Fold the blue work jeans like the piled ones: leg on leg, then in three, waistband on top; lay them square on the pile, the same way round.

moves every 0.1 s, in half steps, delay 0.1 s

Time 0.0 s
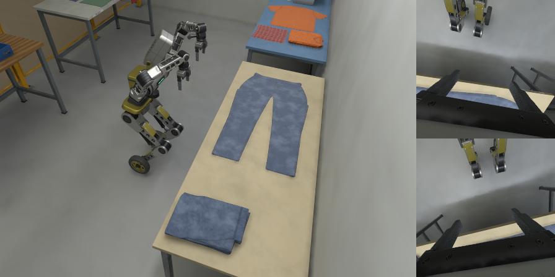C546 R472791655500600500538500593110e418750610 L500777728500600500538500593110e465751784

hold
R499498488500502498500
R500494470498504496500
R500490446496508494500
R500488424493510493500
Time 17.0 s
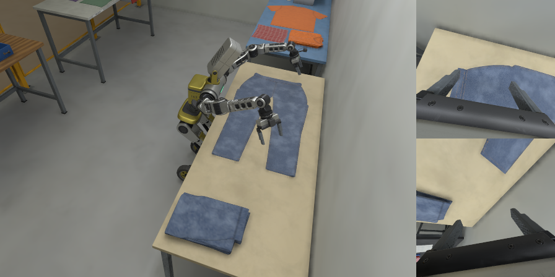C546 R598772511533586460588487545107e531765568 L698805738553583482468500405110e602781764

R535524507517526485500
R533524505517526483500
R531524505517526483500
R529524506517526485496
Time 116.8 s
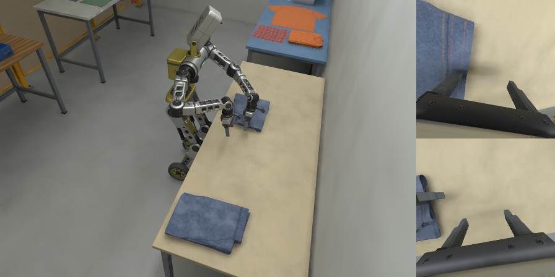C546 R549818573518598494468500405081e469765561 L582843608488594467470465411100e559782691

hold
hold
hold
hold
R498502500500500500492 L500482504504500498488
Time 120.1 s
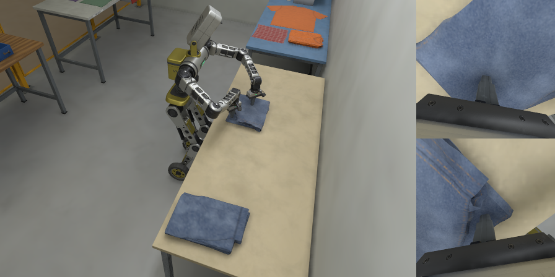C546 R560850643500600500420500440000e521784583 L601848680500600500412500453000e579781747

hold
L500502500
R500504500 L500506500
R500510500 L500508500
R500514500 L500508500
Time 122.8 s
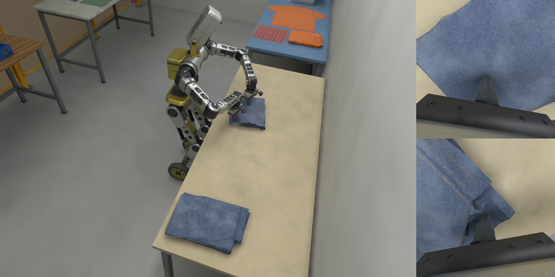C546 R563852636501600500438500422000e519783581 L594850681501600499427500432000e578783751

R503512490
hold
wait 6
L494514502502498504500
R503514490498494500500 L488514503502494504500
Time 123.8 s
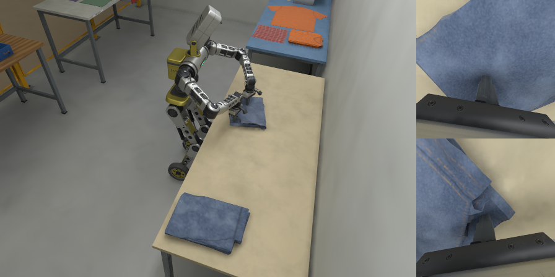C546 R564852635500600500443501418000e519783580 L592850682501600499430500428000e578783752

R509512483498486500500 L480516504502486502500
R510512481498482502500 L472516504500480502500
R510512481500480502500 L470514504500480504500
R510512481500480500500 L470514504502480504500
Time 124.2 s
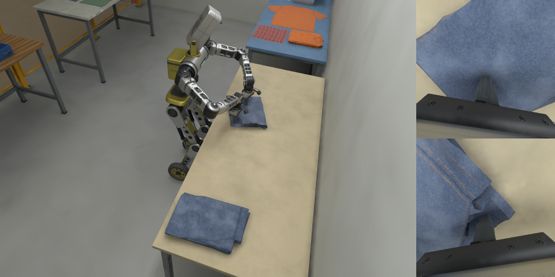C546 R565852633501600500448500414000e519782580 L590851682502600499436501424000e578784752

R512512481498480500500 L470516502502480504500
R513514483498480502500 L470516502500480502500
R513512487500480502500 L470514502500480502500
R511512487500480500500 L468514503502478504500
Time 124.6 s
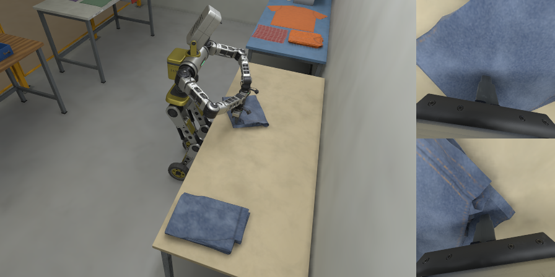C546 R568852630501600500463500407000e518781580 L584851682501600499449500414000e577785753

R513512487498480500500 L468516501502478504500
R513512487498480500500 L468514499500480504500
R513514489500480502500 L468514499500480504500
R513514489500480502500 L468514499502480504500
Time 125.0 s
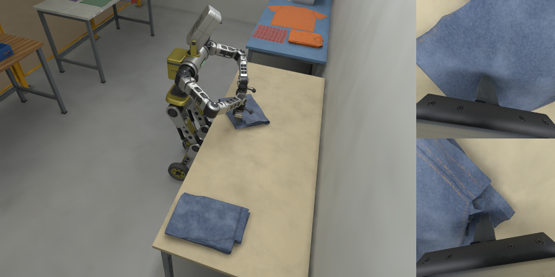C546 R570852628501600500478500402000e519781580 L579850682501600499463500407000e577786754

R511514491500480500500 L468514499502480502500
R511514493498480500500 L468514499500480502500
R511512493498480500500 L468514497500480504500
R512512495500480502500 L468514497502480504500
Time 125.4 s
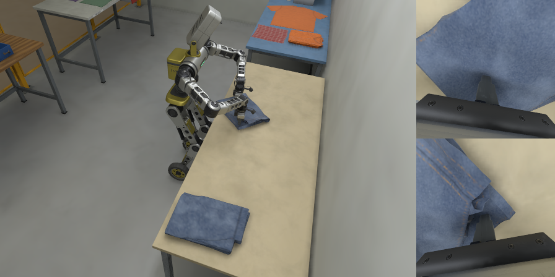C546 R573852627501600500492500400000e520780580 L573850681502600499477499403000e576788753

R512514495500478502500 L468514497502480502500
R512514497500478500500 L468514497500480502500
R512512499500480500500 L467514495500480504500
R508512499500486500500 L476514496500486504500
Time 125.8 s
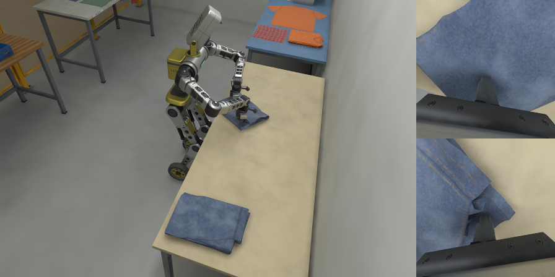C546 R575852626501600500508500400000e521780581 L568850680502600499492499400000e576790752

L486514499
hold
hold
hold
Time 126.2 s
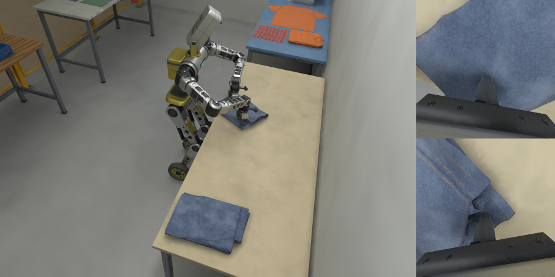C546 R576852626501600500514500401000e521780582 L565851679501600499499499400000e575791751

R504514500498494502500 L488514499502494502500
R508514499498486502500 L478514496502486502500
R508514501500482500500 L469514495500482504500
R508514503500480500500 L467512495500480504500
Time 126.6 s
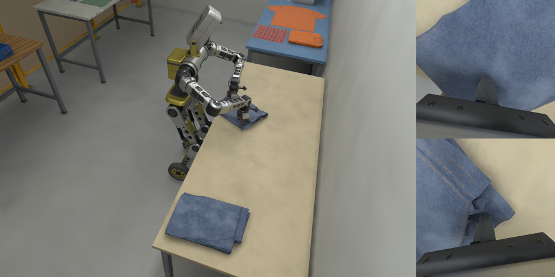C546 R577852626501600500520500402000e522780583 L562851679502600499505499400000e575792750

R508514505500480502500 L467512493500480504500
R508514505500480502500 L469514493502480502500
R509514507500480500500 L469512493502480502500
R509514507500480500500 L467512493500482504500
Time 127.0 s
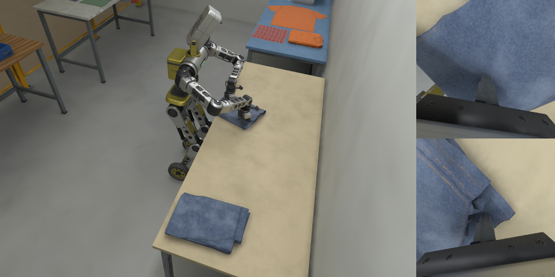C546 R579852627500600500533500405000e524780584 L557851677501600499518499402000e574794748

R507512509500480500500 L469512493500482504500
R505512510500480500500 L469512493500480502500
R505512512500480500500 L469512491500480502500
R505512512500480502500 L469512491502480502500
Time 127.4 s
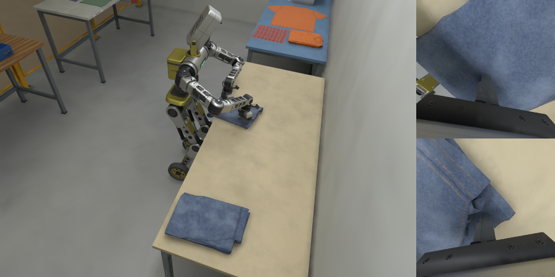C546 R580852629501600500548499412000e525780585 L551850675501600499534499406000e573797745

R505514514500480502500 L469512491502480502500
R503514514500480500500 L471512490500482502500
R501514510502486500500 L477512494500488502500
hold
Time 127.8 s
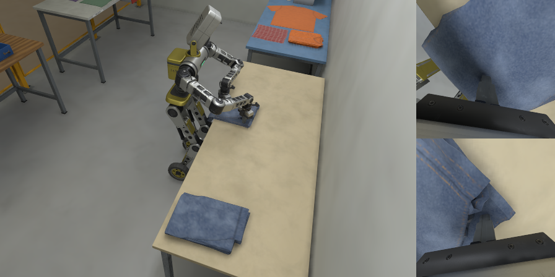C546 R582852631501600499560499420000e527779587 L546850673501600499546499411000e572800740

R498514502500498502500
L496512500500500504500
hold
hold
